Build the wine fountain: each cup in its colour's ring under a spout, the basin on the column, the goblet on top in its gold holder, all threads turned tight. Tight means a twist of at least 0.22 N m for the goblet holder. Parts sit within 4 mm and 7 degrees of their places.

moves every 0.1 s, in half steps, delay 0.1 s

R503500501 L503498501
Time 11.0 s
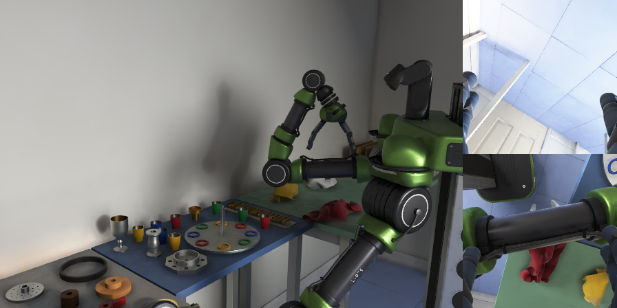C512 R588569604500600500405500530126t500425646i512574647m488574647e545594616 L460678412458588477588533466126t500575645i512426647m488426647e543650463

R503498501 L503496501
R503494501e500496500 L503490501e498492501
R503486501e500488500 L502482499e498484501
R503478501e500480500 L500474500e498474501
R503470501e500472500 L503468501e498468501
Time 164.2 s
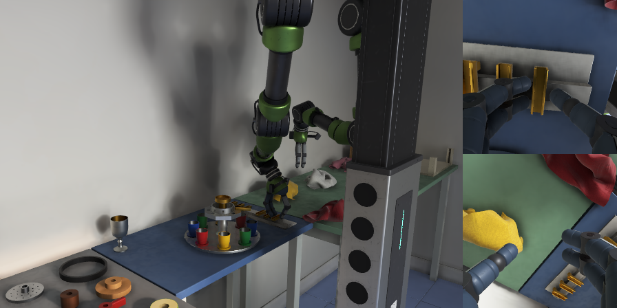C512 R574602684500600500499500400047t500467646i512531647m488531647e614555590 L547643635505600506575500434020t500520646i512482647m488482647e533542570

Lm500499500
L500504497500500500500t500495500i500505500m500504500
hold
Lt500494500i500505500
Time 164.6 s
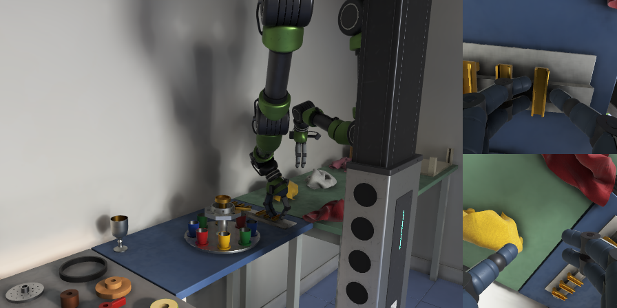C512 R574602683500600500499500400047t500467646i512531647m488531647e614555590 L547644636505600506575500434019t500519646i512483647m488483646e533541571

Lt500494500i500506500m500504501
Lt500499499i500503499m500505500
Lt500497499m500501500
Lt500492497i500505498m500504498
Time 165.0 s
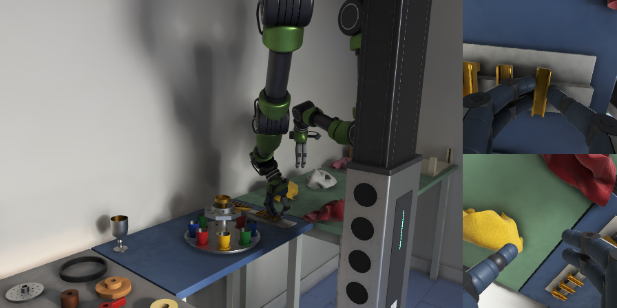C512 R574602684500600500499500400047t500467646i512531647m488531647e614555590 L547644636505600506575500434012t500516646i512487647m488486647e533541572

Lt500487495i500508497m500506497
Lt500486494i500509496m500508497
Lt500488495i500510496
hold
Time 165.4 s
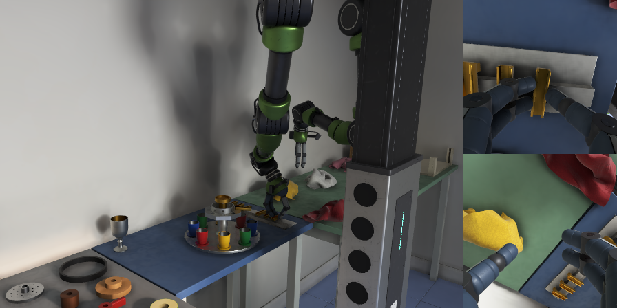C512 R574602684500600500499500400047t500467646i512531647m488531647e614555590 L547644636505600506575500434010t500514645i512487647m488486646e533541572

hold
L500494494
L500482494
L500460494500496500500
L499440493500492500500
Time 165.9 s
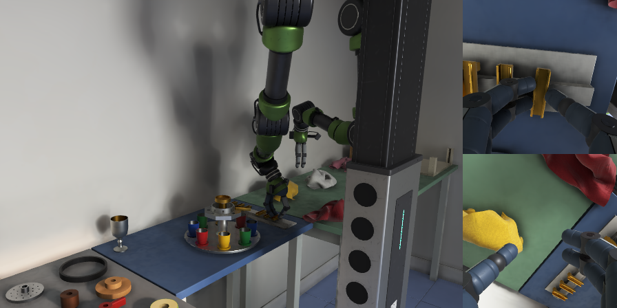C512 R574602684500600500499500400047t500467646i512531647m488531647e614555590 L547643636505600506575500434010t500514645i512487647m488486646e533542570

L493426487500486500500
L486418480499480501500
L477418470497472500500
L468420458497462500500
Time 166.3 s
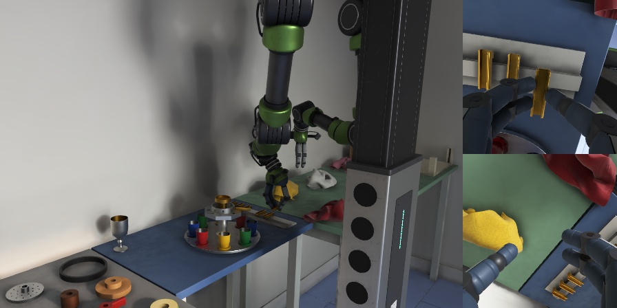C512 R574602684500600500499500400047t500467646i512531647m488531647e614555590 L547634635505600506579500439010t500514645i512487647m488486646e533548560

L457428444496450501500
L448434431497440503500
L435444415497426503500
L426454402498414504500
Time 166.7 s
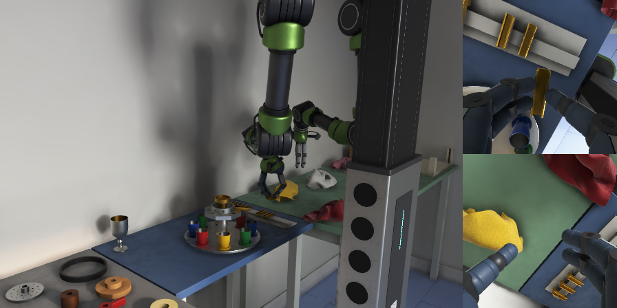C512 R574602684500600500499500400047t500467646i512531647m488531647e614555590 L541620628503600505591500459010t500514645i512487647m488486646e532553544

L418466391498402504500
L412476385498396504500
L411488383500394506500
L415500388501398507500
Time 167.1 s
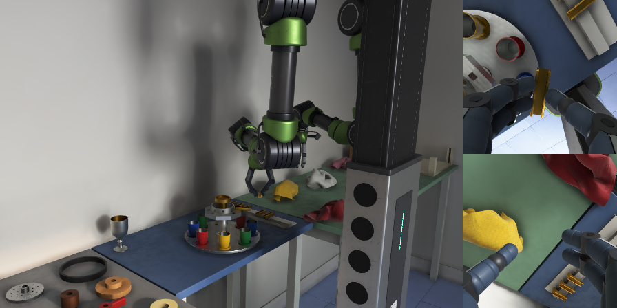C512 R574602683500600500499500400047t500467646i512531647m488531647e614555590 L525612609498600504598502518010t500514645i512487647m488486646e534557520

L424514401501410507500
L438524418503424506500t500490496m500509496
L457532444503446506500
L475532468503464506500
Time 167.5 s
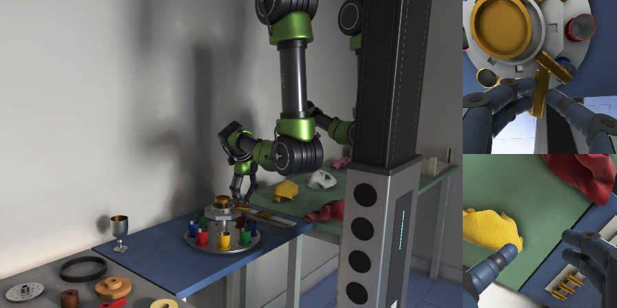C512 R574602683500600500499500400047t500467646i512531647m488531647e614555590 L512614591493600502574504567010t500514645i512487647m488486646e544555503

L489524486501482504500
hold
hold
hold
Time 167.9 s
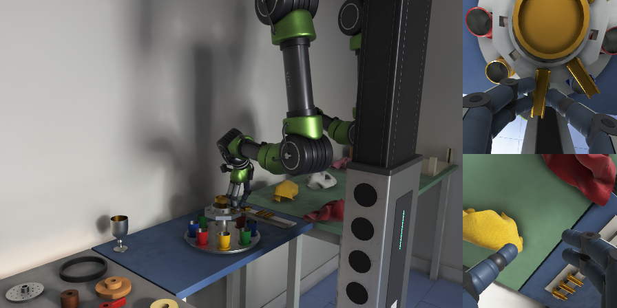C512 R574602683500600500499500400047t500467646i512531647m488531647e614555590 L508618587491600502562504578010t500514645i512487647m488487646e548553499

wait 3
L501502499
L501508499
L500512497
L500514497
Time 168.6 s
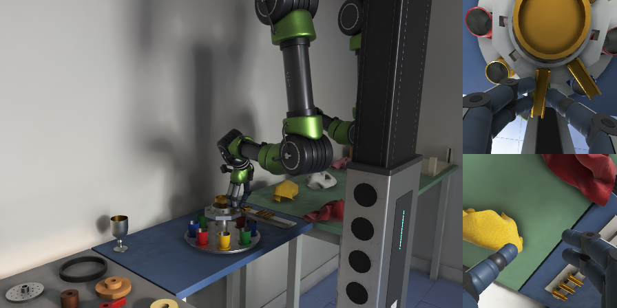C512 R574602683500600500499500400047t500467646i512531647m488531647e614555590 L508619587491600502562504578010t500514645i512487647m488487646e547553499

L501512499
L501512499
L501512499
L501510499
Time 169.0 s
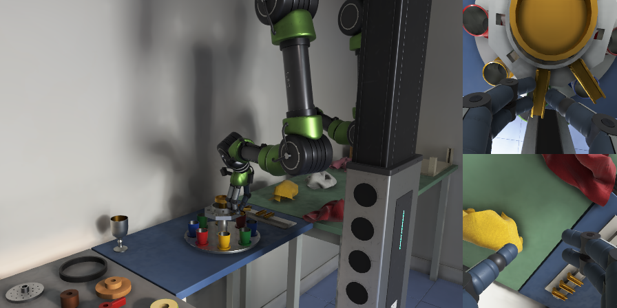C512 R574602683500600500499500400047t500467646i512531647m488531647e614555590 L508621587491600502562504578010t500514645i512487647m488487646e547553499

hold
hold
Lt500491497i500509496m500507497
L501498499t500496499i500504499m500503499
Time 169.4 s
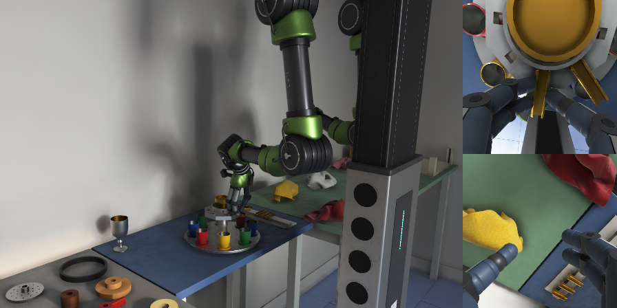C512 R574602683500600500499500400047t500467646i512531647m488531647e614555590 L508622587491600502562504578010t500514645i512487647m488487646e547553499

Lt500501500i500499500m500499500
Lt500502500i500498500m500498500
Lt500503500i500497500m500497500
hold
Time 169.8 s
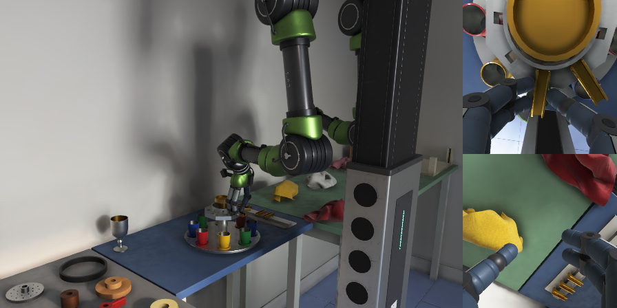C512 R574602683500600500499500400047t500467646i512531647m488531647e614555590 L508622587491600502562504578013t500516645i512486647m488485646e547553499

hold
L501486499501506501500t500501500i500497500
L506474500503518503500t500501500i500498500
L521472505506544506500
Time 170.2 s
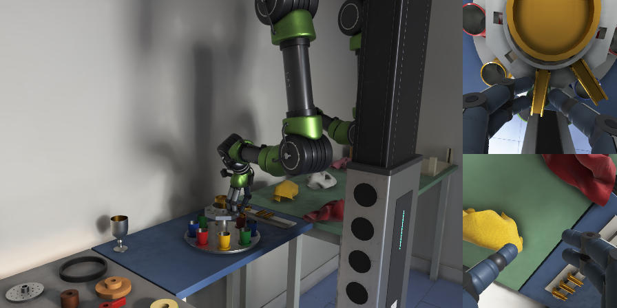C512 R574602683500600500499500400047t500467646i512531647m488531647e614555590 L508622587491600502563504578017t500518645i512483647m488483646e547553499

L538476511508570509500t500501500
L550484521511590512500m500499501
L555488528512600513500
L554492534512604516500
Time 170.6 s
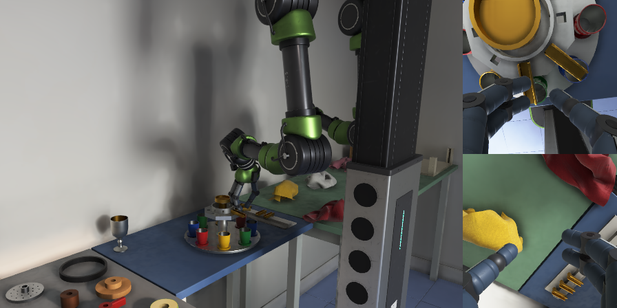C512 R574602683500600500499500400047t500467646i512531647m488531647e614555590 L513617589488599510586505552019t500519645i512482647m488483646e546553498

L552494537509606519500
L547496538508606520500
L543496539508606523500
L540498542505604526500
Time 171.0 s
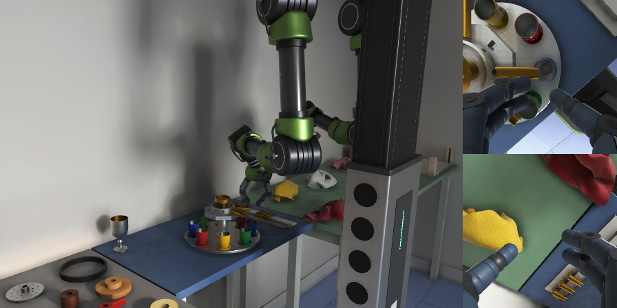C512 R574602683500600500499500400047t500467646i512531647m488531647e614555590 L522616596488596525599515492020t500519645i512482647m488482647e541555502

L536500543505604528500
L533500546504604530500
L532502545501602533500
L530502546499602534500
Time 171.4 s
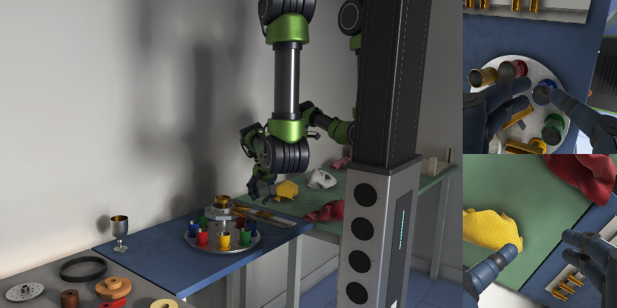C512 R574602684500600500499500400047t500467646i512531647m488531647e614555590 L528616602490594534577529442020t500519645i512482647m488482647e536556510

L527504546496602534500
L524504549495602535500
L520504550494602537500
L519506551491602537500
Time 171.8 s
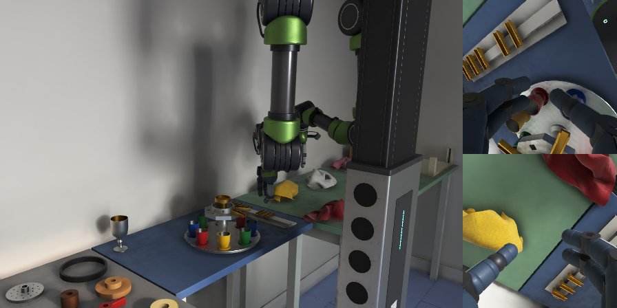C512 R574602684500600500499500400047t500467646i512531647m488531647e614555590 L533617612494592538514538409020t500519645i512482647m488482647e535557520

L517506553489602535500
L514508553486600535500
L513510554485600534500
L510512554484602532500
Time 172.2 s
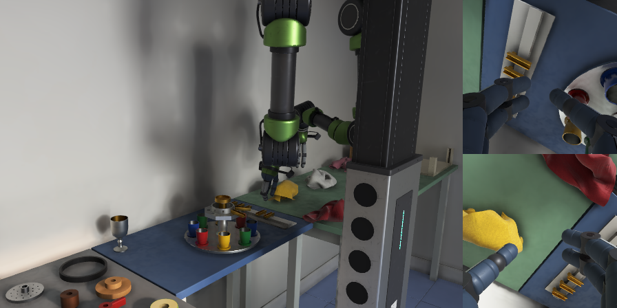C512 R574602684500600500499500400047t500467646i512531647m488531647e614555590 L536618622497594535451529418020t500519645i512482647m488482647e536556531

L507514554482602531500
L503516555480604528500
L500520558480604525500
L496526559478604521500
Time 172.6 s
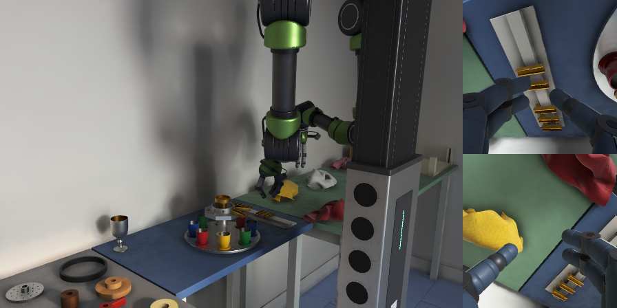C512 R574602684500600500499500400047t500467646i512531647m488531647e614555590 L538621631499597526409509460020t500519645i512482647m488482647e538554540

L492532561477602519500
L486542561477602514500
L482550559477598511500
L482556545480582505500
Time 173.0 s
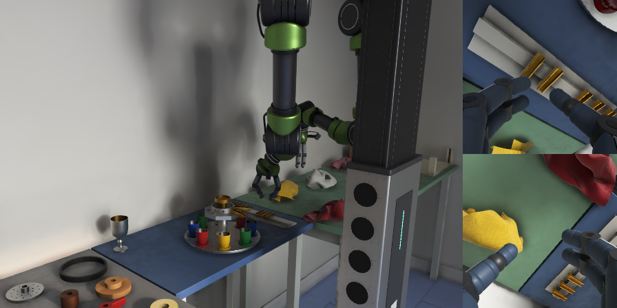C512 R574602684500600500499500400047t500467646i512531647m488531647e614555590 L536627642499599512402497521020t500519645i512482647m488482647e540552549

L484554532486564503500
L491546517492544500500
L496536507496528498500
L499520499499514499500
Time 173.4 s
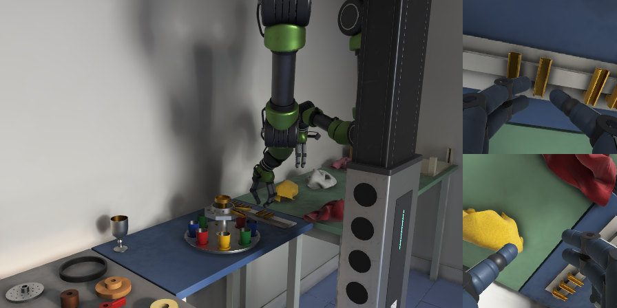C512 R574602684500600500499500400047t500467646i512531647m488531647e614555590 L533636649499600501420499560020t500519645i512482647m488482647e539549558

L500508497
L500500497500502500500
hold
hold
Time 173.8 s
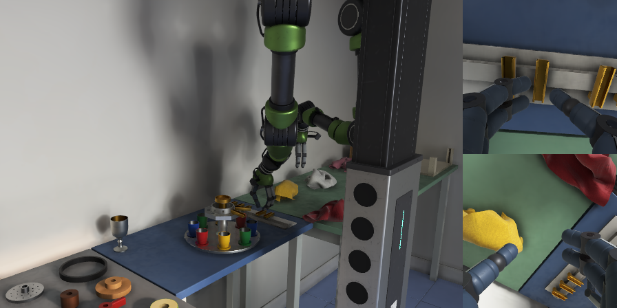C512 R574602684500600500499500400047t500467646i512531647m488531647e614555590 L533639649500600500424500565020t500519645i512482647m488482647e539548559

L500512500
L501522499500502500500
L501528499
L502526496
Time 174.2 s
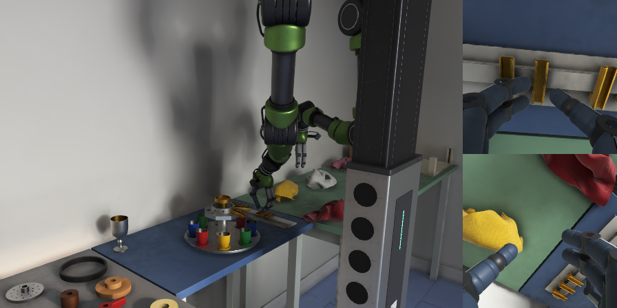C512 R574602684500600500499500400047t500467646i512531647m488531647e614555590 L533641650500600500425500566020t500519645i512482647m488482647e539547561

L500516497
hold
hold
Lt500496500i500505500m500505500
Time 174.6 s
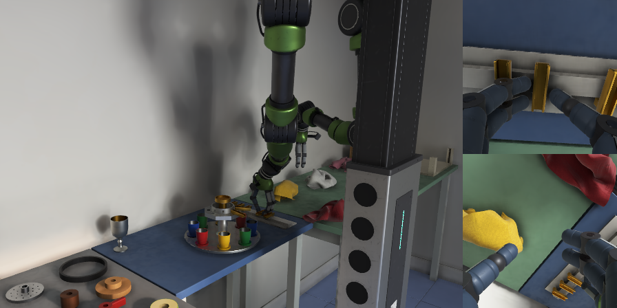C512 R574602684500600500499500400047t500467646i512531647m488531647e614555590 L533644650500600500425500566020t500519645i512482647m488482647e539546563

Lm500506500
Lt500495500i500505500m500506500
Lt500495500i500506500m500506500
Lt500501500i500503500m500501499
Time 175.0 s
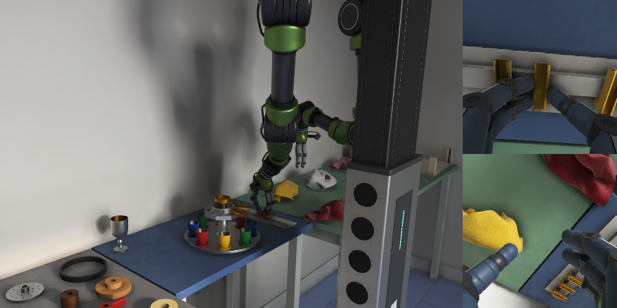C512 R574602684500600500499500400047t500467646i512531647m488531647e614555590 L533644650500600500425500566013t500516646i512485647m488486647e539546563

Lt500496498i500504498m500504498
Lt500491496i500507497m500508496
Lt500487495i500508496m500510496
hold
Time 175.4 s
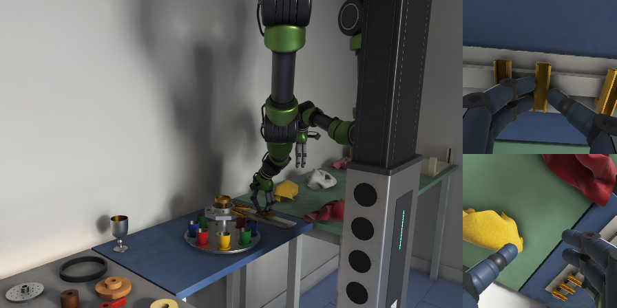C512 R574602684500600500499500400047t500467646i512531647m488531647e614555590 L533644650500600500425500566011t500515645i512487647m488487647e539546563

Li500508497
Lt500489496
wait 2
L500490497
L500476497
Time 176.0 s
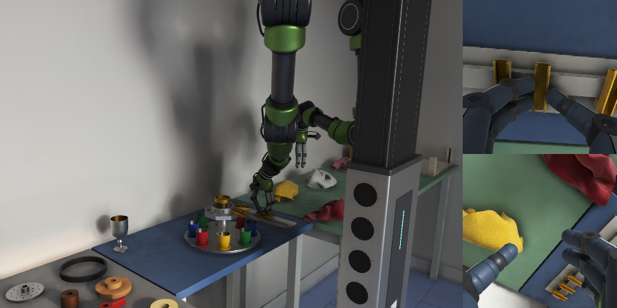C512 R574602684500600500499500400047t500467646i512531647m488531647e614555590 L533644650500600500425500566010t500514645i512487646m488487646e539546563

L499448499
L493422498
L483396500
L470378501
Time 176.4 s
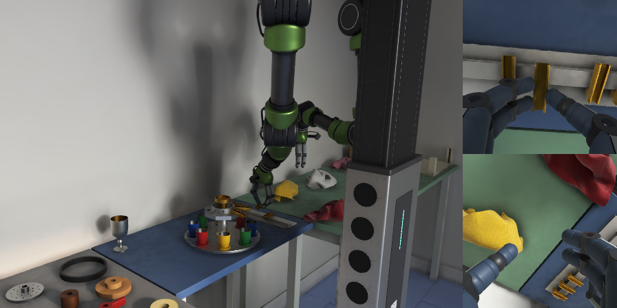C512 R574602684500600500499500400047t500467646i512531647m488531647e614555590 L533635650500600500425500566010t500514645i512487646m488487647e539548558

L453366500
L435362496
L415366490
L401376481499500499500
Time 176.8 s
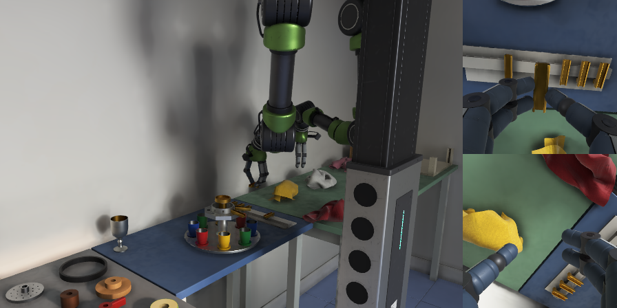C512 R574602684500600500499500400047t500467646i512531647m488531647e614555590 L526615650500600500425500566010t500514645i512487646m488487647e536551552

L389388468
L381402451
L379422428497498500500
L383440410
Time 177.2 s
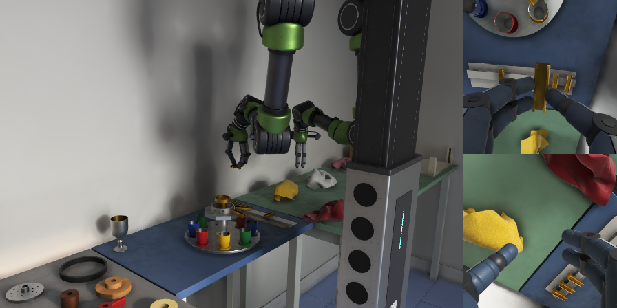C512 R574602684500600500499500400047t500467646i512531647m488531647e614555590 L507595646501600500425501566010t500514645i512487646m488487647e531552549

L392460390497498500500
L407480373
L427506360496500498500
L447526352
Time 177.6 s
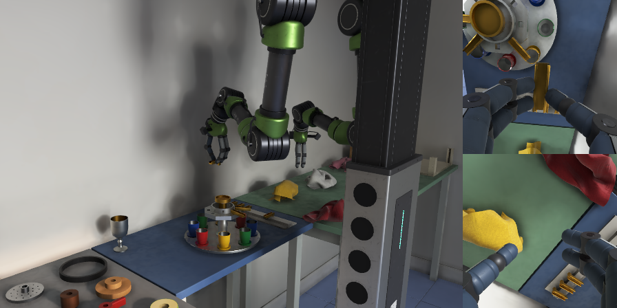C512 R574602684500600500499500400047t500467646i512531647m488531647e614555590 L486587625502600499424502565010t500514645i512487646m488487647e528555539

L469550352
L490568357497498500500
L507586371
L517598393
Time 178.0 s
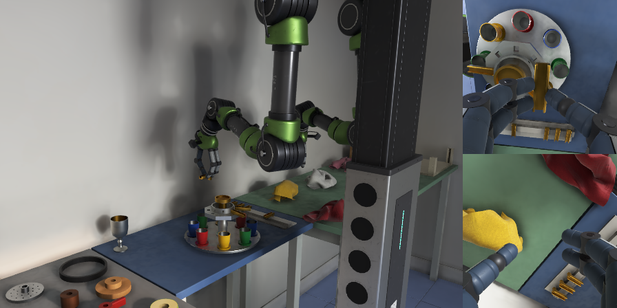C512 R574602683500600500499500400047t500467646i512531647m488531647e614555590 L481596600503600497424504565010t500514645i512487646m488487647e535557520

L519600424
L515594449
L510574473
L506554486
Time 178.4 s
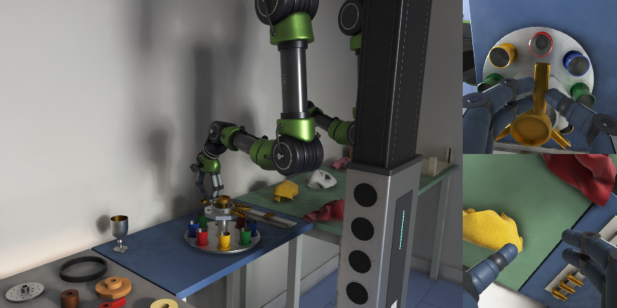C512 R574602683500600500499500400047t500467646i512531647m488531647e614555590 L484613587503600496424505565010t500514645i512487646m488487647e543555507

L503530494
L503514497
hold
hold
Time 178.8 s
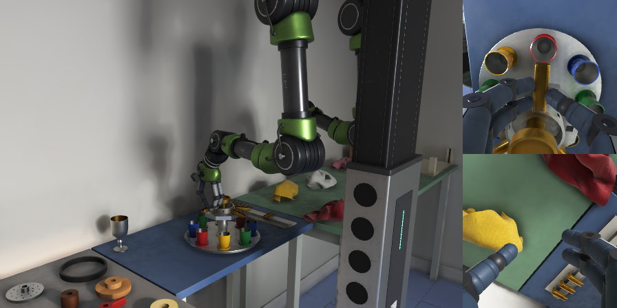C512 R574602684500600500499500400047t500467646i512531647m488531647e614555590 L484618586503600496424504565010t500514645i512487646m488487647e544555505

hold
hold
hold
L500498500
hold
L500498500
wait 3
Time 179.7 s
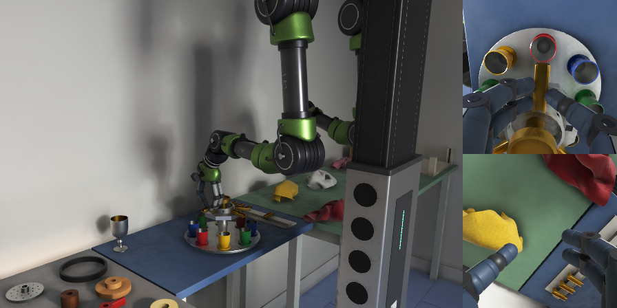C512 R574602683500600500499500400047t500467646i512531647m488531647e614555590 L484618586503600496424504565010t500514645i512487646m488487647e544555506

L503498497501502501500
L503502497503502503500
L503506497
L501510499
L501512499
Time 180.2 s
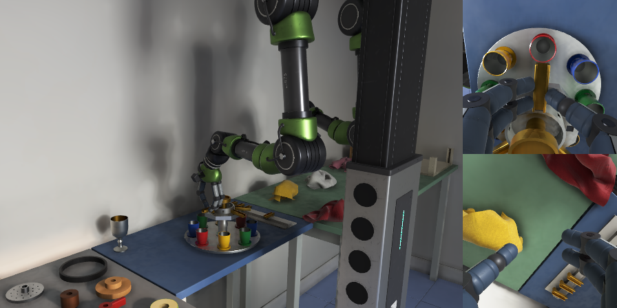C512 R574602683500600500499500400047t500467646i512531647m488531647e614555590 L484619586501600497424503565010t500514645i512487646m488487647e545555505

L501514499
L501514499
L501514499
hold
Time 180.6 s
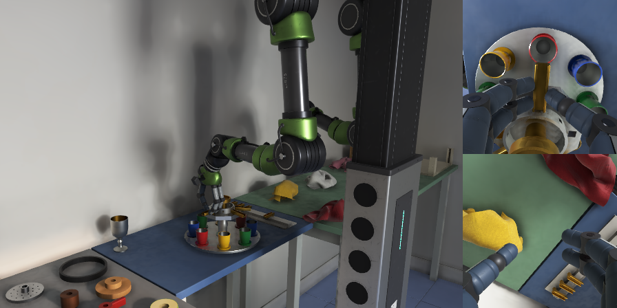C512 R574602683500600500499500400047t500467646i512531647m488531647e614555590 L484622586501600497425503566010t500514645i512487646m488487647e545555505

hold
hold
Lt500492497i500507497m500508497
L500498500t500497499i500503499m500503499
Lt500501500i500499500m500499500
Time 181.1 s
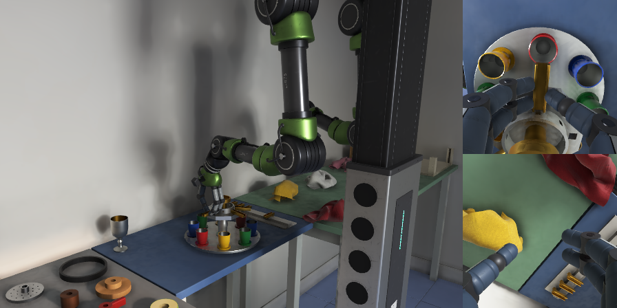C512 R574602683500600500499500400047t500467646i512531647m488531647e614555590 L484622586501600497425503566010t500514645i512487646m488487647e545555505

Lt500502500i500498500m500498500
Lt500503500i500497500m500497500
hold
Li500498500
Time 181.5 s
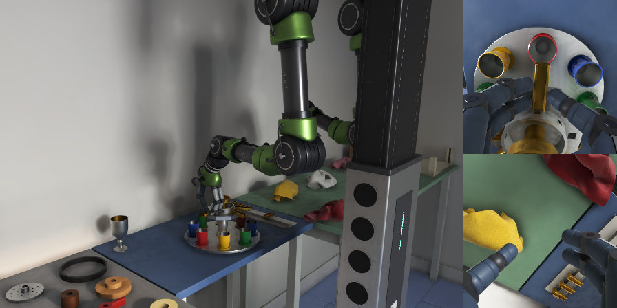C512 R574602683500600500499500400047t500467646i512531647m488531647e614555590 L484622586501600497425503566015t500517645i512485647m488485647e545555505

L501496499m500498500
L503480497
L506456497
L524422499t500501500
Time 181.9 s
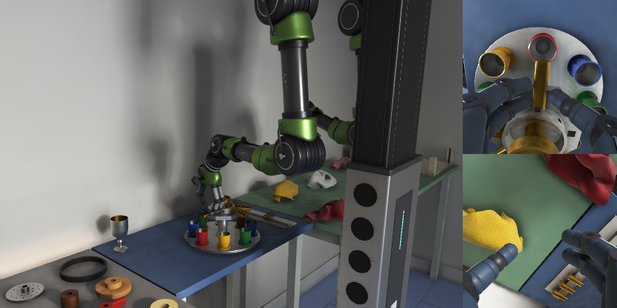C512 R574602684500600500499500400047t500467646i512531647m488531647e614555590 L484620586501600497424503565018t500518645i512483647m488482647e545555505

L547400502
L582394513i500499500
L607406525
L621426542501500501500
